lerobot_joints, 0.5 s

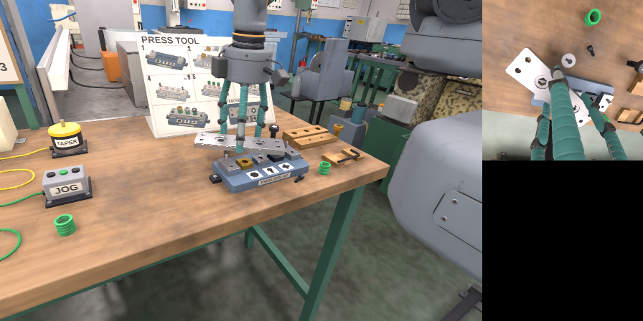R joints -5 -15 36 123 -6 23 -45, 518 120 81, 2 0 -100, 86 -51 1, 79. Torso joints 843. Camera 49 396 335, 74 -45 -50, -48 -87 7
{"j1.pos": -4.7, "j2.pos": -14.9, "j3.pos": 36.1, "j4.pos": 122.7, "j5.pos": -6.3, "j6.pos": 23.4, "j7.pos": -45.2, "grip.pos": 62, "t1.pos": 842.6}

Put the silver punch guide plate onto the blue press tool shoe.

{"j1.pos": 3.7, "j2.pos": -20.8, "j3.pos": 34.3, "j4.pos": 127.6, "j5.pos": -5.8, "j6.pos": 20.9, "j7.pos": -78.4, "grip.pos": 51, "t1.pos": 843.0}
